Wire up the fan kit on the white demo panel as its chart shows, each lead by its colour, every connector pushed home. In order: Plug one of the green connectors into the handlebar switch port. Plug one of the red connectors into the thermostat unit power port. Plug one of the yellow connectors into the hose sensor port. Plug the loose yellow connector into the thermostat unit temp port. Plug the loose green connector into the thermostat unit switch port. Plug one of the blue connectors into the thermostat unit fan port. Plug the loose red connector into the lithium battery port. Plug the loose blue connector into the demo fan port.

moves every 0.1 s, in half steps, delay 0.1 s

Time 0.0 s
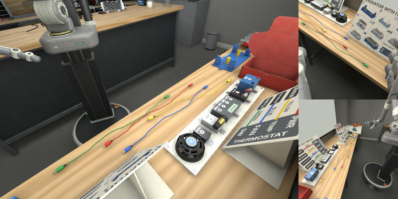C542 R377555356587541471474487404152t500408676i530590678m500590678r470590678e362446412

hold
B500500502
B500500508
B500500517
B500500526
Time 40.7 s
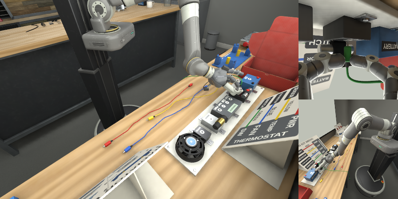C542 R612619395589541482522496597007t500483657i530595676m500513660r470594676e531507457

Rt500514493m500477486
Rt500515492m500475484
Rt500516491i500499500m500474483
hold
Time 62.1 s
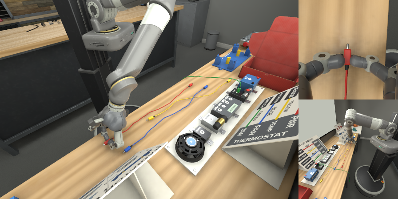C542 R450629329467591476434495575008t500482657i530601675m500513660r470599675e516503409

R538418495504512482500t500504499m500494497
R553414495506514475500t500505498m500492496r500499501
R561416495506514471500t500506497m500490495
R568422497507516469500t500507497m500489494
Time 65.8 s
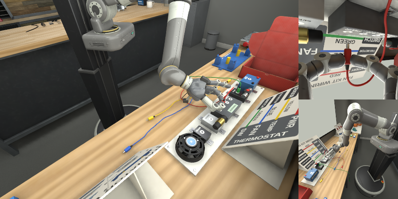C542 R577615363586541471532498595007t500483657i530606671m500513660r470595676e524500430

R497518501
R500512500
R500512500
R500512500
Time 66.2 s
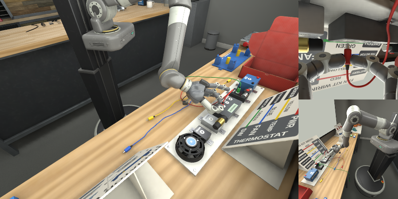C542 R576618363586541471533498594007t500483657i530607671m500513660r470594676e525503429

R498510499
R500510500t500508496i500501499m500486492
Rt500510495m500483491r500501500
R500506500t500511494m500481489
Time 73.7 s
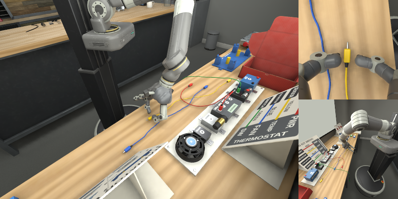C542 R495633363461590483448494585022t500476658i530624657m500522660r470624658e532510452

R500518500
R500514500
hold
hold
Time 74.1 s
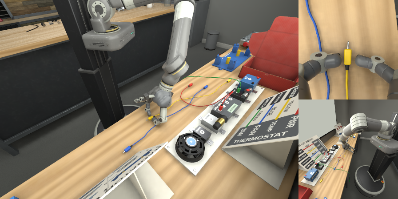C542 R495636363461590482449495586021t500477657i530624657m500522660r470624658e532512452

Rt500503501m500496500
Rt500504501m500495500
Rm500495500
R499504502t500504500m500495500
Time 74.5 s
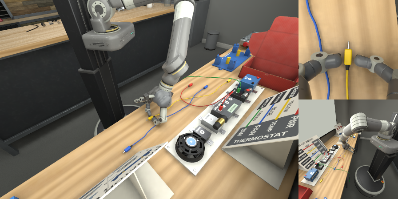C542 R495636363461590482448495586016t500479658i530624657m500518660r470624658e532512452

Rt500503500m500495500
Rt500503500m500495500
R499504502502500501500t500499500m500499499
Rt500503498i500499501m500493496r500499501
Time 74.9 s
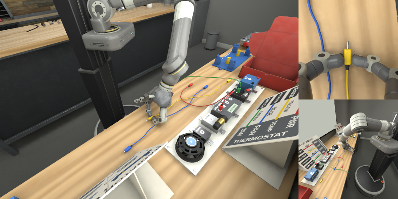C542 R495636363461590482448495586010t500481657i530624657m500514661r470624658e532512452

Rt500506497i500495504m500488493r500495504
Rt500508496i500491508m500485492r500491507
Rr500491507
Rt500508497i500492506
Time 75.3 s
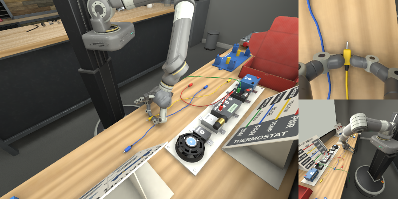C542 R495636363461590483448494585007t500482656i530617663m500512659r470620661e532512451

Ri500492506r500492506
Ri500492506
Ri500492505
R501500498t500508497i500496502m500486493r500492506
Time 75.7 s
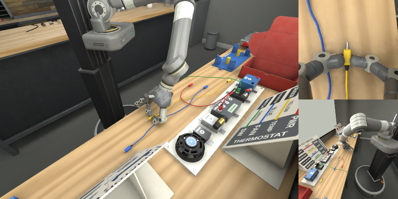C542 R495636363461591483448494585007t500482657i530608670m500512659r470619662e532512451

R503486499501500498500
R504468498501502494500i500497502
R507454497506506487500t500508496i500494503r500492506
R511448497510510483500t500507497m500488493r500492505
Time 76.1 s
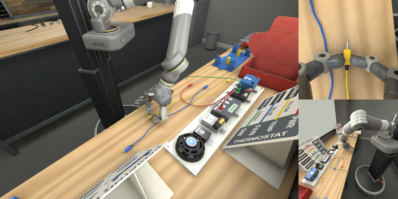C542 R496630363465593486450494586007t500482657i530604672m500513660r470612667e530505449

R515452498514512478500t500506497i500497502m500489494r500492505
R518458497517514473500t500507497i500496502m500488493r500492505
R519464495516516470500t500506497m500489494r500492504
R519468495513516471500t500507497i500499500m500488493
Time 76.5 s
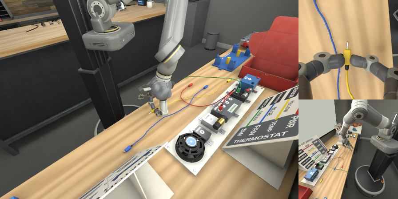C542 R500620362484599499458494591007t500482657i530598675m500513660r470602673e522489438

R521470496513514471500t500508496i500499500m500486492
R523472497514514469500t500505498i500498500m500491495r500496502
R525474494512516470500t500506497m500489494r500496502
R526476495512516470500t500507497i500498501m500488493
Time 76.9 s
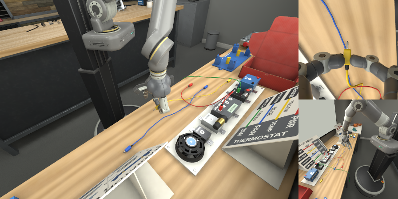C542 R506614362507599508467495594007t500482657i530595676m500513660r470597676e513478428

R529476494510516469500t500508496m500486492
R532476494507518469500
R536474494507518469500
R539474493507518469500t500507497i500499500m500488493r500499500
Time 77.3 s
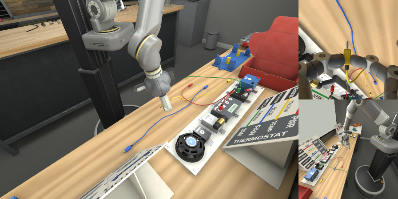C542 R514609360531594511479495598007t500482657i530595676m500513660r470595676e504472420

R545474492506520471500t500508496m500486492
R550470491504520470500
R557470490502522471500t500507497m500487493
R566470488501524472500t500508496m500486492
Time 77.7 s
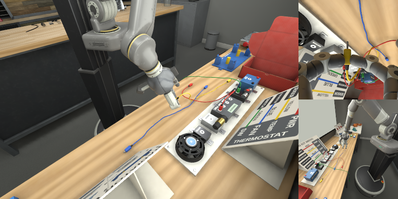C542 R526602358553585507494495600007t500482657i530594676m500513660r470594677e499469418

R570474489500524474500t500507497m500487493
R575476489498524473500t500508496m500486492
R573480488496522472500
R571486487493522473500
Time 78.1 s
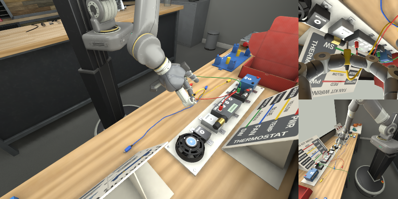C542 R542596355569572495511496599007t500482657i530594676m500513660r470594676e500469419

R566496488493522473500
R561506493493518470500
R554518493491518469500
R547532491490516470500
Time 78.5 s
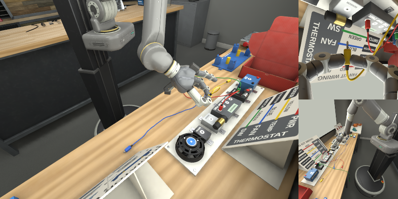C542 R556596352581555480525497597007t500482657i530594676m500513660r470594676e505475418

R536552494490512475500
R523564497493510481500e540584477
R510556499496506488500e529568483
R503542502e517546487
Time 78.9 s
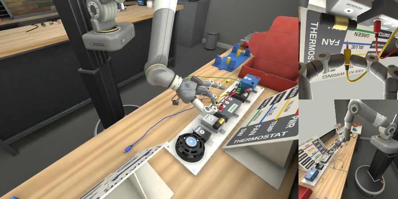C542 R562608350586541472532498595007t500482657i530594676m500513660r470594676e512490413

R500524500t500507497m500488493
Rt500504498m500492496
Rt500503499m500493497
hold
R499502502t500505498i500501500m500492496r500501500
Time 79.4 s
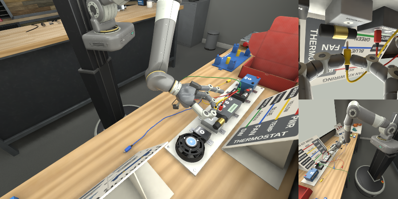C542 R562611350587541471532498595008t500482657i530594676m500513660r470594676e513493412

R499512502t500507496i500502499m500488493r500502499
R499522502503500499500i500501500r500501500
R500526500t500508497m500487493
R500524500503500499500i500499500
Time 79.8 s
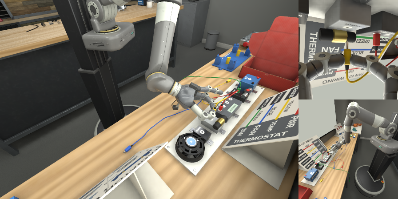C542 R562614351587541472532497595007t500482657i530596676m500513660r470596676e514497410

R499520502
R500512500
R498510499
R498512499
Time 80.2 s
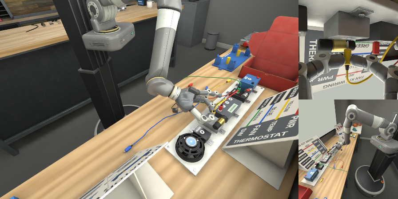C542 R562618351587541472532496595007t500482658i530594676m500513660r470595676e514500409

R500512500
R499508502
R501506503t500509495m500484491r500499500
Rt500511494m500482489
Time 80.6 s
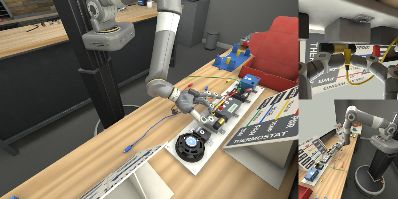C542 R562620350587541472532496595007t500483657i530594676m500513660r470595676e514501408

Rt500512494m500480488
Rt500514493m500477486
Rt500516491m500474483
R502508501
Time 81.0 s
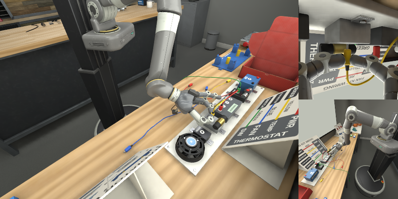C542 R562620350587541472532496595006t500483657i530594676m500512660r470594676e515501408

R502512501
R501516503
R501516503
R503518502502500501500
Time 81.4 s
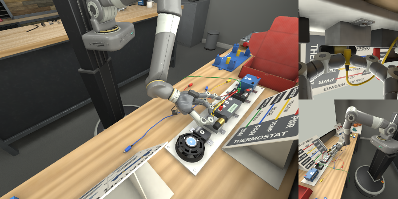C542 R562621350587541472532496595006t500483657i530594676m500512660r470594676e515503408

R503520502
R502524504
R502520504e508520502
R501520503
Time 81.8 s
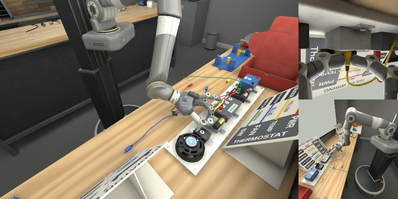C542 R562622350587541472533496594006t500483657i530595676m500513660r470594676e515504408

hold
hold
R502514504
R502508504
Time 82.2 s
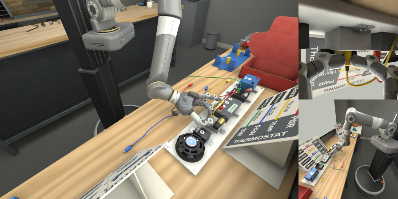C542 R562622350587541472533496594006t500483657i530595676m500513660r470594676e515504408

R501502503
R501496503
hold
R502496501
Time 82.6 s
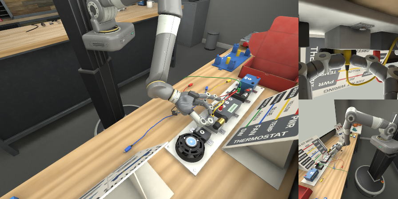C542 R562622350587542472532496595006t500483657i530595676m500512660r470594676e515503408

hold
hold
R502498501t500514492i500503499m500477485r500503499
Rt500506496i500514493m500489492r500515492
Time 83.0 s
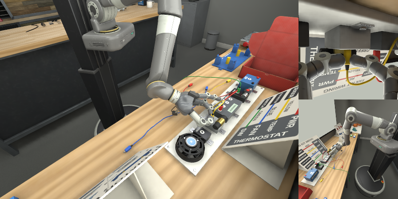C542 R562622350587541472532496595006t500483657i530595676m500512660r470595676e515503408

R501500503t500497500i500518490m500504498r500521487
Rt500493501i500522486m500509500r500524484
Rt500493501i500519487m500510500r500519487
R500500500t500494501i500512491m500508501
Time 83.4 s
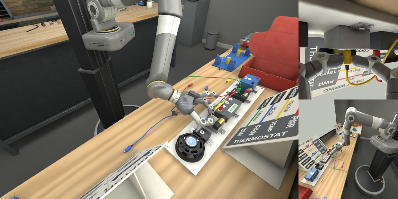C542 R562622351587541472532496595018t500478658i530618662m500519660r470620661e515503408

Rt500497500i500506495m500503500
Rt500499500
Rt500501500m500499500
Ri500501499
R495492501
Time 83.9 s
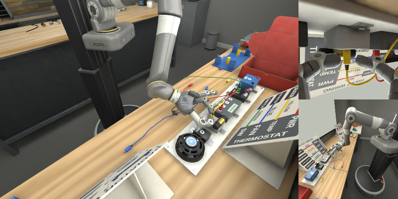C542 R562622350587541472532496595023t500476658i530624657m500522660r470624657e515503408

R486478501
R477460503499496502500
R473440507499494506500
R478420510500490512500e476418528
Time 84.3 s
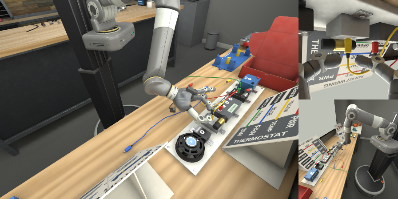C542 R558613351586543474531497595022t500476658i530625657m500522660r470624657e512494410

R489406522501482514500e469402542
R503400530500476519500e462396554
R518402536500474523500
R530408544499472525500
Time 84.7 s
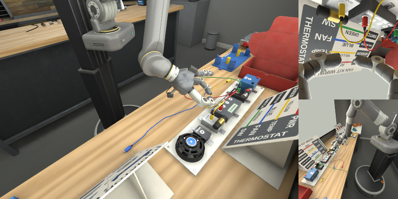C542 R558592358583555487515501599022t500476658i530625657m500522660r470624657e504472421

R540416550499472525500
R547426554500472526500
R553432558500474526500
R559442564499474525500
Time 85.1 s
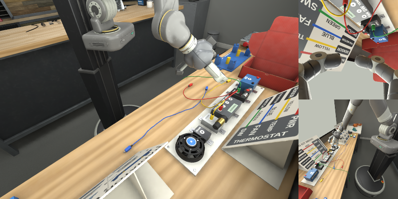C542 R567576370572569503494502600022t500476658i530625657m500522660r470624657e497458435

R566454573499474525500
R568468577498476522500
R568482581498480518500
R568498584500482516500
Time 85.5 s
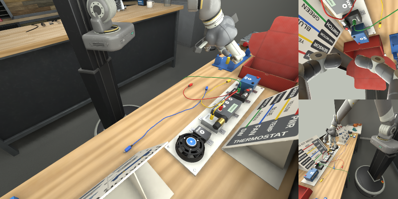C542 R582568387558580514476501597022t500476658i530625657m500522660r470624657e498457446

R568510584500482516500
R566522580501484514500
R563532578500488512500
R557544575499490509500
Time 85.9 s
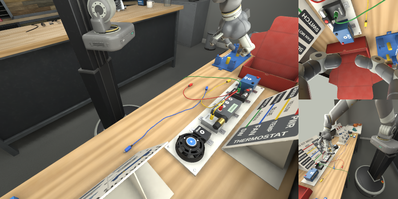C542 R596573405546586520465497594022t500476658i530625657m500522660r470624657e507463454

R553554570499490509500
R549564565500492507500
R546572563500492504500
R540578557500494504500
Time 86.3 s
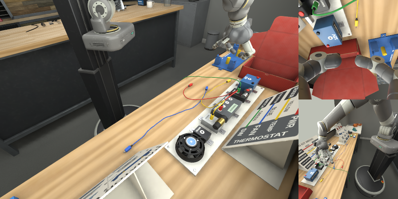C542 R608587420539589523459495591022t500476658i530625657m500522660r470624657e516475460

R537582551501496503500
R533588546499496502500
R527590540499496502500
R521588534
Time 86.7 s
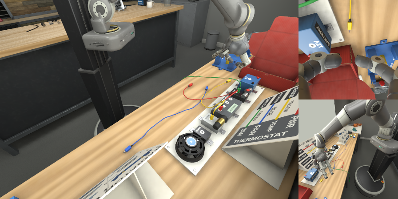C542 R615607431535590524456493589022t500476658i530625657m500522660r470624657e525489462

R518580525e525558508
R511564513500500500500
R505548508
R502530501
